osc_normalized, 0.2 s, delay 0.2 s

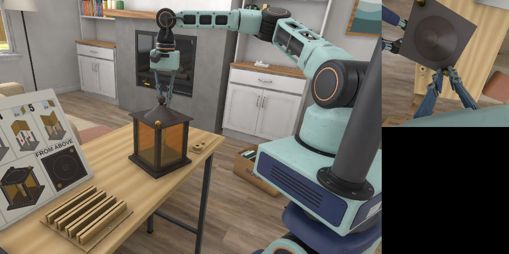R 545 190 1006, 0 -1 -100, 56 83 -1, 17. Base. Camera -228 571 1277, 77 -51 -39, -52 -85 8

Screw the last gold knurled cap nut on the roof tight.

[0.000, 0.000, 0.000, 0.001, 0.003, -0.641, 1.00, 0.000, 0.000, 0.000]
